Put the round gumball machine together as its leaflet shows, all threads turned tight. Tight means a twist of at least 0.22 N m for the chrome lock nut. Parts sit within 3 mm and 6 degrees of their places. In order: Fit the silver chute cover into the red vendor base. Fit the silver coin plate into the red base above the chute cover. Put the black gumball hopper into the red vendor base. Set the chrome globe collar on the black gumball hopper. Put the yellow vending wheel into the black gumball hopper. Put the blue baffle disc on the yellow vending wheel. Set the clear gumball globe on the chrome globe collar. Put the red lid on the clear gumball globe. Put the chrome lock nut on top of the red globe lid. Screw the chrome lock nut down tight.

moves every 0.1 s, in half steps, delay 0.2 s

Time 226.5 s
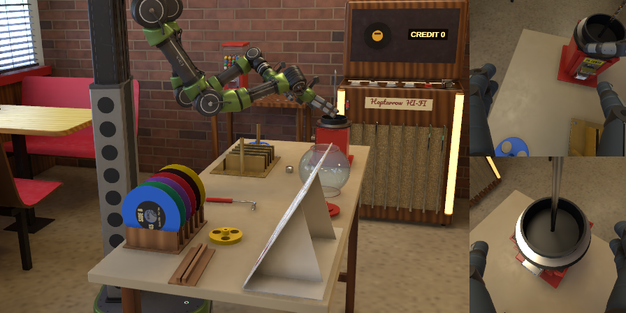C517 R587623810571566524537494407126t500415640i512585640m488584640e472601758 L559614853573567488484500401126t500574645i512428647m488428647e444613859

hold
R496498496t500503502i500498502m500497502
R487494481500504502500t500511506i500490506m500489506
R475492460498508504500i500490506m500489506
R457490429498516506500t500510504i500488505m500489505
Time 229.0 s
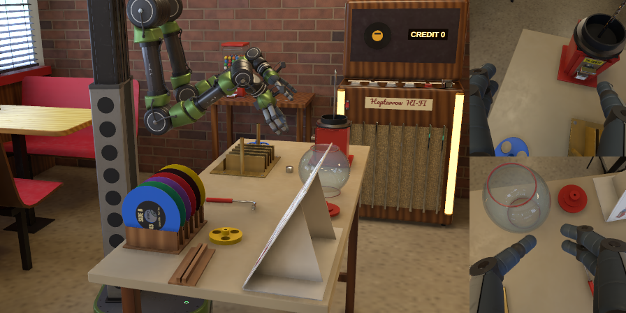C517 R538619718547580464457486411027t500479644i512523645m488523646e432614744 L559614853573567488484500401126t500574645i512428647m488428647e444613859

R436508368486544507500t500496501m500501501
R436514368486546507500
R434518371486548505500
R434526373486550503500
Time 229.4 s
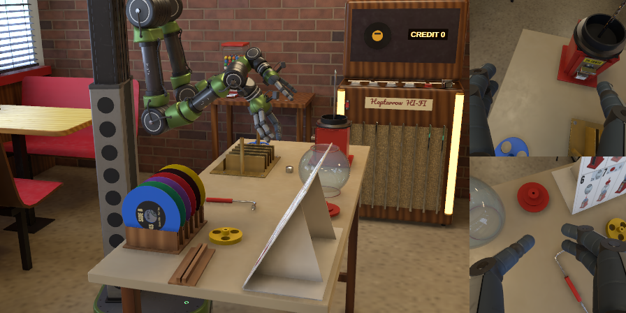C517 R528620697534580450439479424034t500474646i512525647m488525647e430614744 L559614853573567488484500401126t500574645i512428647m488428647e444613859

R434534375486552501500
R435546379486552501500
R433556383486552501500
R434568389486554499500
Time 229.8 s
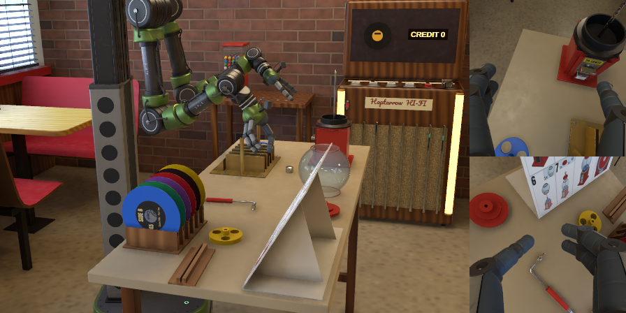C517 R519625677518576438422473444034t500474645i512525647m488525647e429614743 L559614853573567488484500401126t500574645i512428647m488428647e444613859

R434578395486554497500
R435588403486554495500
R437596408486552495500
R438602416486550495500
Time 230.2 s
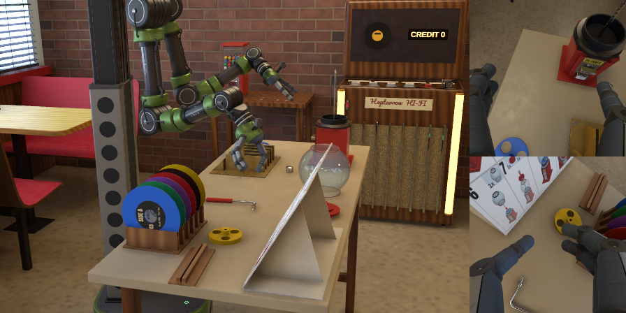C517 R508635659499572431409470470034t500474645i512525647m488525647e428614744 L559614853573567488484500401126t500574645i512428647m488428647e444613859

R442600424488548495500
R451588439490540495500
R463570455492532495500
R476546474
